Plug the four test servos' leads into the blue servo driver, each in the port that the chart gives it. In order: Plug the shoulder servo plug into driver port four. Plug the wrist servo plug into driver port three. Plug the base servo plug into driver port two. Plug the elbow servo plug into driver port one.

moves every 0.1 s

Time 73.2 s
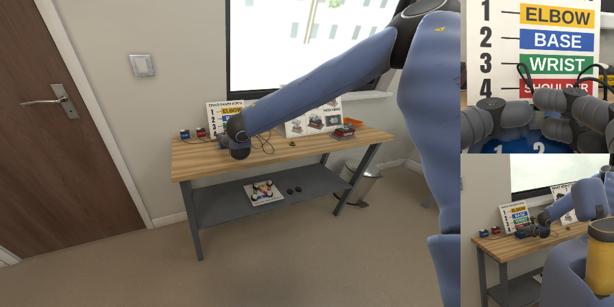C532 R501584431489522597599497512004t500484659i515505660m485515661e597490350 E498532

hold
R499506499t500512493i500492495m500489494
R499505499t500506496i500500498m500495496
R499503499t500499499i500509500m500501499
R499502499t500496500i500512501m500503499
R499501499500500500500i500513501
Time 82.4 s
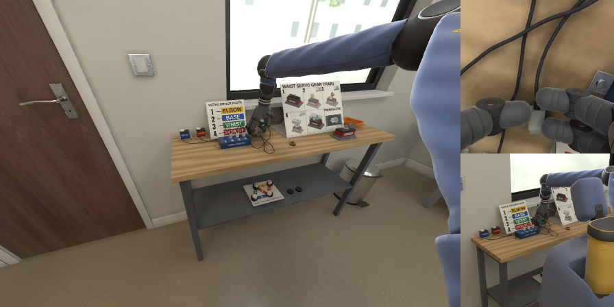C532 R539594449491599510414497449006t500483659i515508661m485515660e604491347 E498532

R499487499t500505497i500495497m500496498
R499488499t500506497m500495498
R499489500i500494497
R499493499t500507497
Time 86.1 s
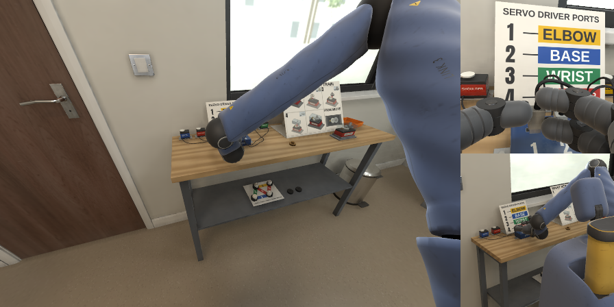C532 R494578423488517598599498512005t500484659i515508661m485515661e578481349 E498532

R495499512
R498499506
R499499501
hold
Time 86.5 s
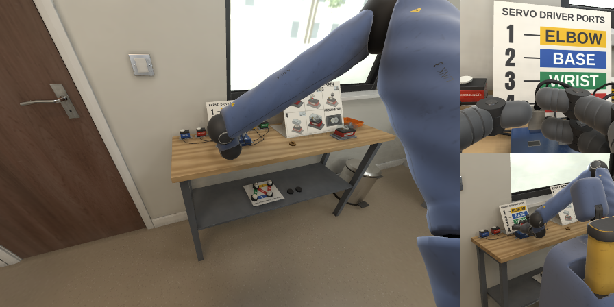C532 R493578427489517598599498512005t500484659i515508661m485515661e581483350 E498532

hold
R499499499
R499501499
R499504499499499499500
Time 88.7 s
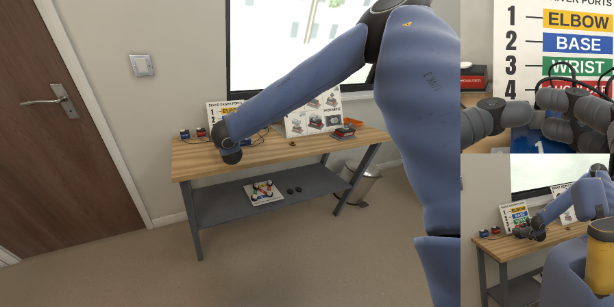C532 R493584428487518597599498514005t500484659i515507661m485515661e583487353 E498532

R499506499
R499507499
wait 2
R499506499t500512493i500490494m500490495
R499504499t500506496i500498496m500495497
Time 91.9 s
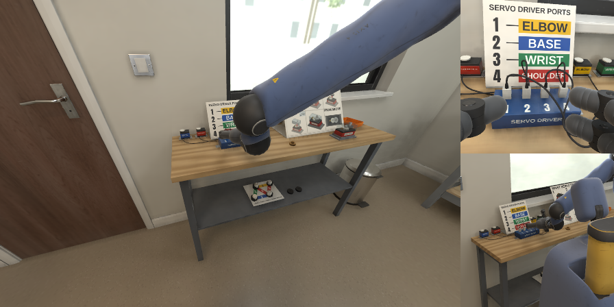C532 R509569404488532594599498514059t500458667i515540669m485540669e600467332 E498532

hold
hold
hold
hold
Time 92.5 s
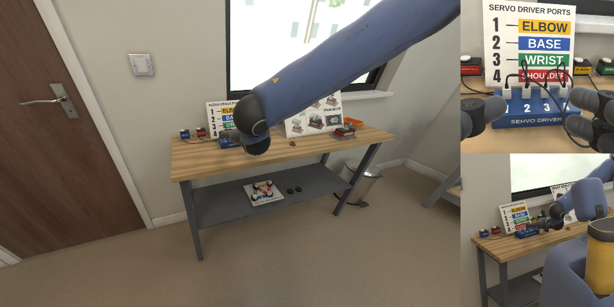C532 R509569404488532594599498514059t500458667i515540669m485540669e600467332 E498532

done
